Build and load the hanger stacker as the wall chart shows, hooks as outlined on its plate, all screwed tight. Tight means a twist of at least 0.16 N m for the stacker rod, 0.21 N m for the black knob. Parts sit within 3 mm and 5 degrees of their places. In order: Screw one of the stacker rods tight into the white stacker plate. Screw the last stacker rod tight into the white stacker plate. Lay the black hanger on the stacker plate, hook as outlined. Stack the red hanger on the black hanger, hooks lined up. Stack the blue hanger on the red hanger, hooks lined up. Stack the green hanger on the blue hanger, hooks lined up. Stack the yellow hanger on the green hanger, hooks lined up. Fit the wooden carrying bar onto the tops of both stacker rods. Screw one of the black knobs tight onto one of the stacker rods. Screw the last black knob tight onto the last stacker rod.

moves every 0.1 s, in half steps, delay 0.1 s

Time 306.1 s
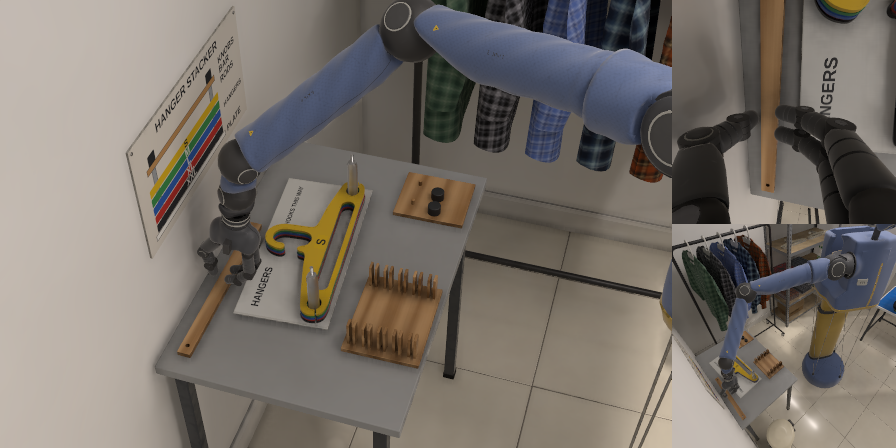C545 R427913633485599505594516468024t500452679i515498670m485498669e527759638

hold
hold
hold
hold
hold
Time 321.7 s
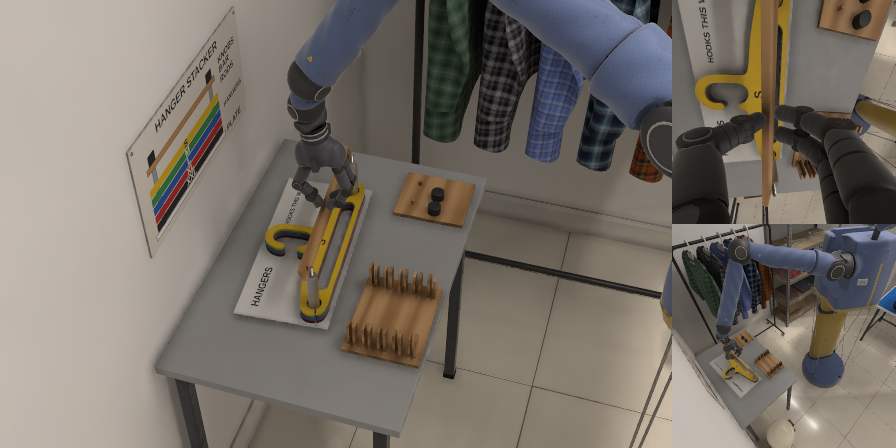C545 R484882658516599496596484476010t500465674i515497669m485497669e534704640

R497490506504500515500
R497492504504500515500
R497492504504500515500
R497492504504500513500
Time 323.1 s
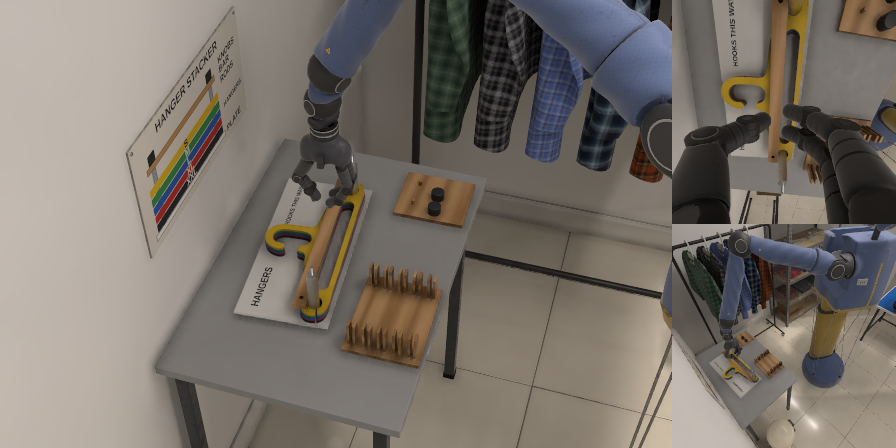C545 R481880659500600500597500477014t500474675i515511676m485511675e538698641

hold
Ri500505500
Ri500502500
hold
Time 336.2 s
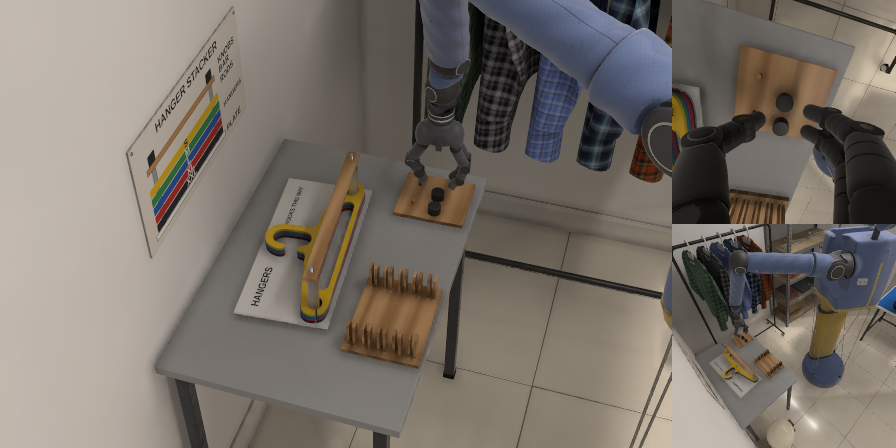C545 R545905699500600500599500486047t500464676i515534678m485534678e537720647

R501544508
R501538504
R502534500
R502526498
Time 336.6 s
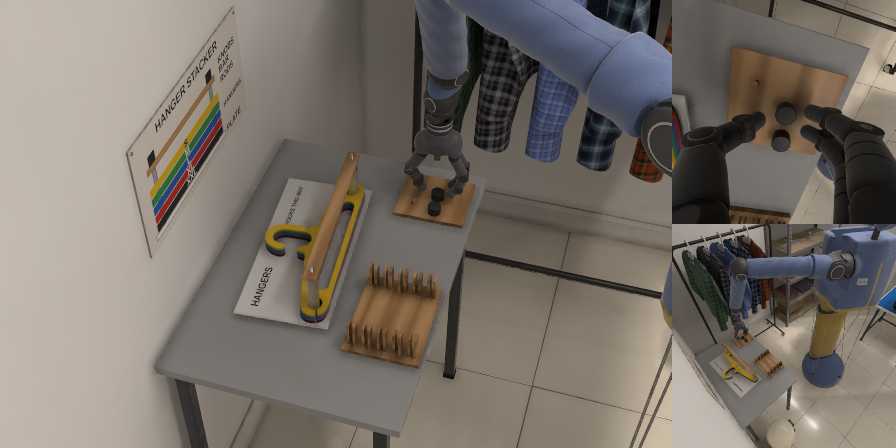C545 R545915701500600500599500486047t500464676i515534678m485534678e537730648

R503514496
R502504498
hold
hold
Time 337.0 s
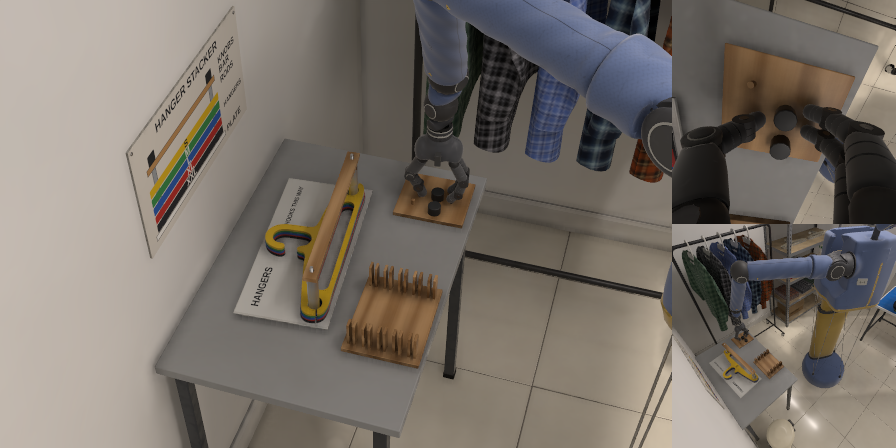C545 R545918701500600500599500486047t500464676i515534678m485534678e537734648

hold
Rt500505500i500496500m500495500
hold
Rt500505500i500496500m500495500
Rt500505500i500496500m500495500
Rt500504500i500496500m500495500
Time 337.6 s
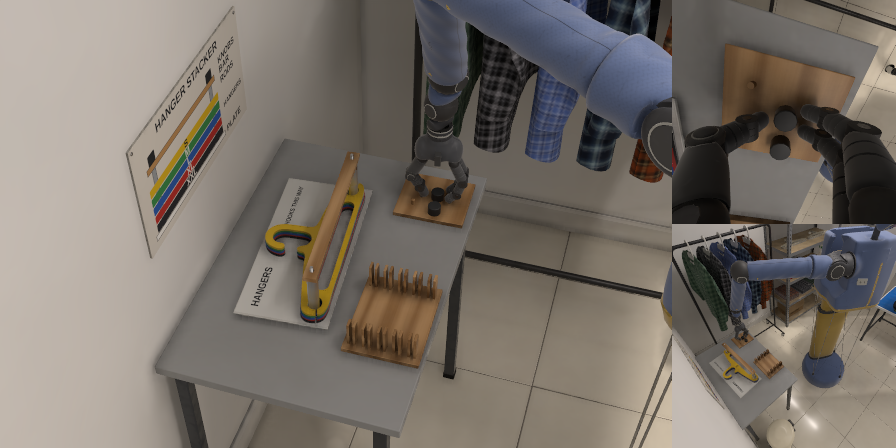C545 R545918701500600500599500486039t500469676i515530678m485529678e537734648

Rt500504500i500496500m500495500
Rt500504500i500496500m500495500
Rt500504500i500496500m500495500
Rt500504500i500496500m500495500
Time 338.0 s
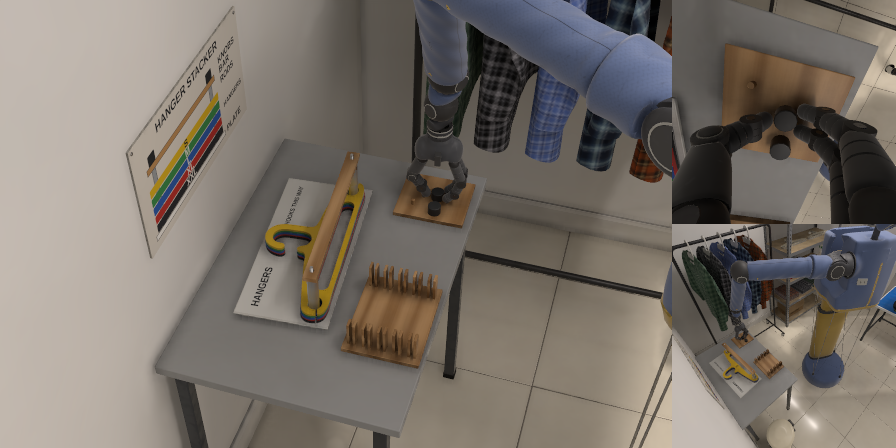C545 R545918701500600500599500486028t500474676i515526678m485524678e537734648

Rt500499500i500496500m500495500
Rt500504499i500498500m500497499
R500498498t500515494i500490497m500490496
Rt500526489i500484494m500483493
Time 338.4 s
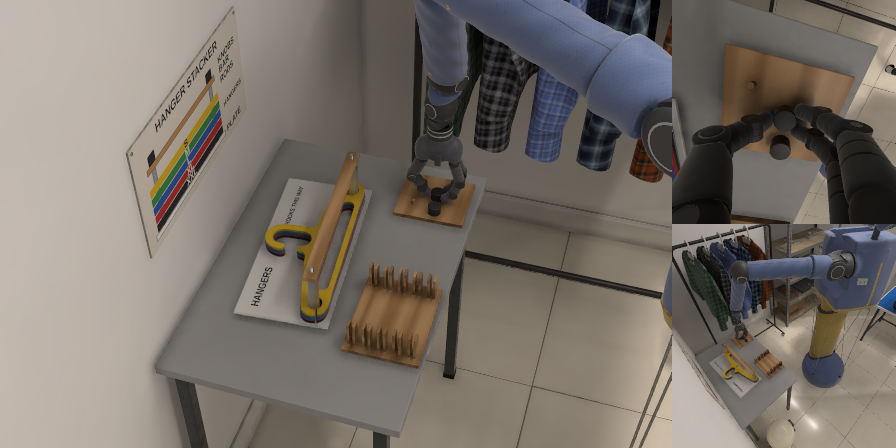C545 R545918701500600500599500486023t500476677i515523678m485520678e537734648

Rt500527488i500480492m500480492
R502488498i500479492m500480492
R502474498m500479492
R496456499500492500500
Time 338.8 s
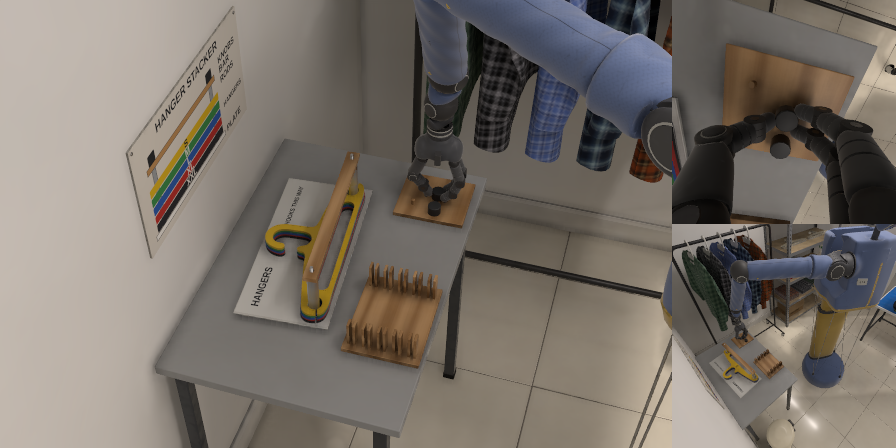C545 R545917701500600500599500486020t500479675i515523678m485519678e537733648

R488438500500480500500
R471434502500458500500e503454496
R457444504498434500500e503464496
R447452504498420500500
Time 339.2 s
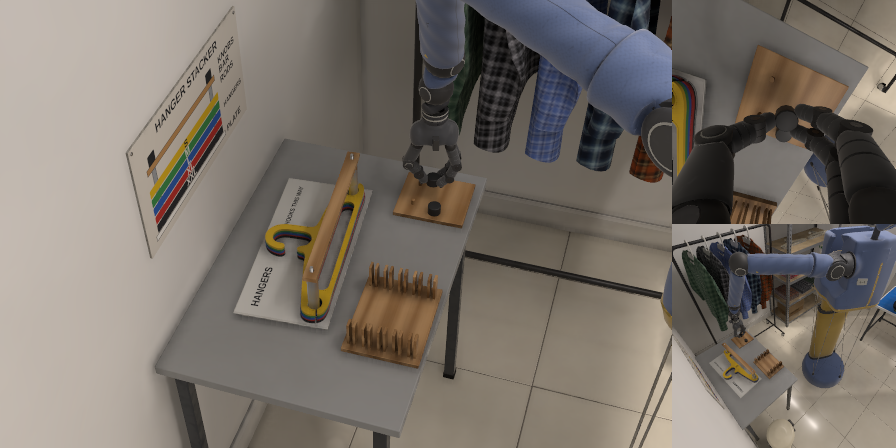C545 R541905702500600501600500509020t500479675i515523678m485519678e537722647

R445452506498416500500
R447450504498416500500
R447448504500416502500
R449446505500414502500
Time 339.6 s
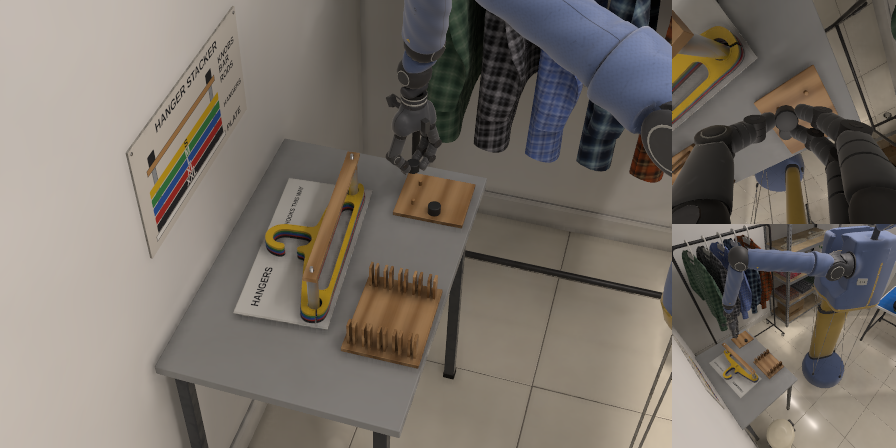C545 R529895703500600499576500565020t500479675i515523678m485519678e536714644

R447446504500414502500
R447448504500416500500
R445450504500416500500
R445452504500416500500
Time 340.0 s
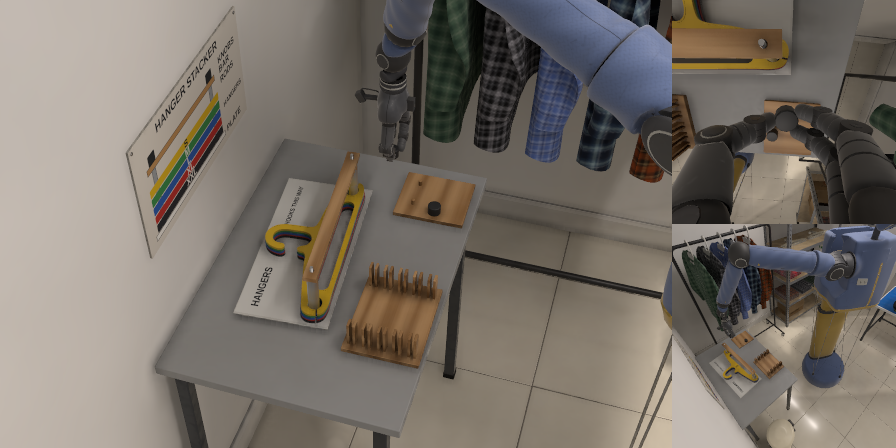C545 R517884704500600500522500598020t500479675i515523678m485519678e532707639

R441456505498414500500
R442460508500418502500
R444466508500424502500
R457482504500440500500
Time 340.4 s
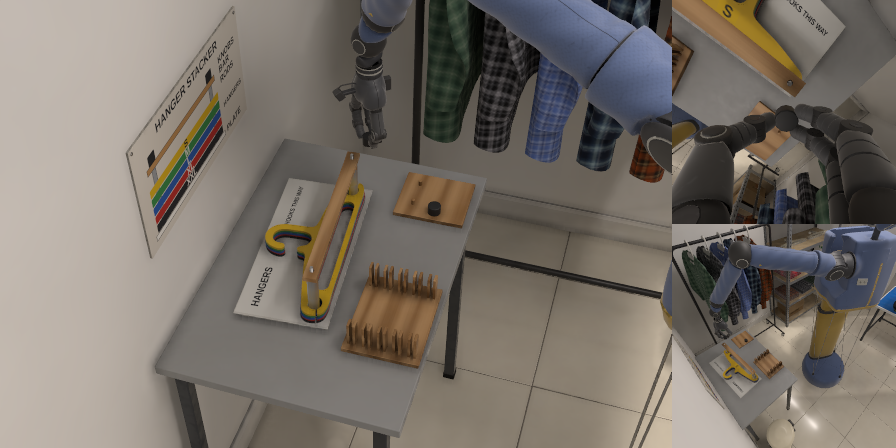C545 R504876705500600500461500592020t500479675i515523678m485519678e528704633

R475506504500462500500
R490516502500480500500
R496510501
hold
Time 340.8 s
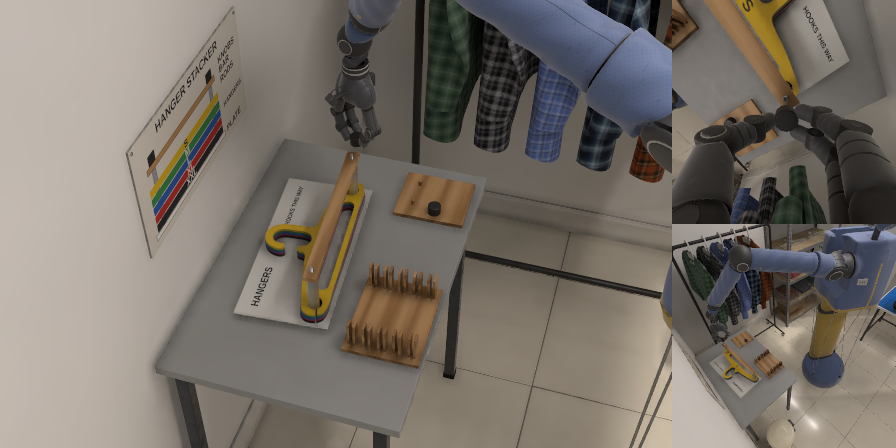C545 R498877706501600499438501579020t500479675i515523678m485519678e525707632

R504496499502500502500
hold
hold
hold
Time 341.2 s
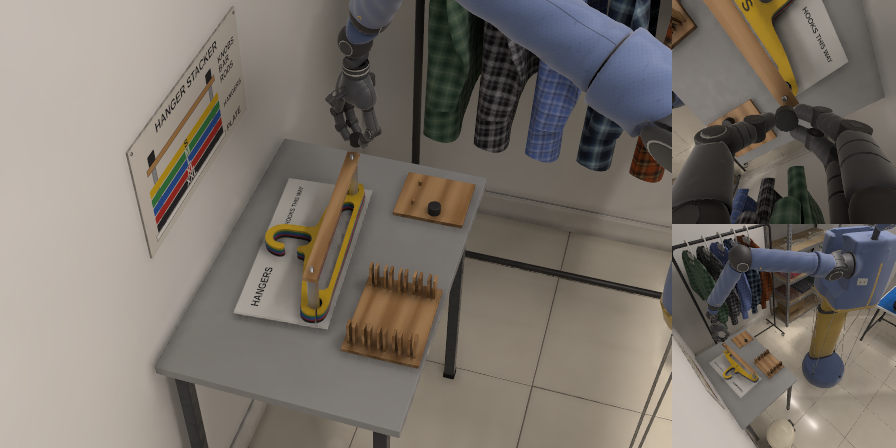C545 R498877706500600500438500579020t500479675i515523678m485519678e525707632

Rt500524489i500478491
hold
R504496501
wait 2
R504498499
